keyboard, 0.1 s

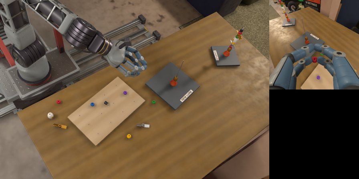R 109 822 578, 81 58 -3, -4 0 -100, 0, tips 18 -6 146, 18 7 147, -18 14 147, -18 -12 147. Camera 1011, 9 86 50, 99 -11 0

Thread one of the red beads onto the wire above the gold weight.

> d19 r9 w6 e2
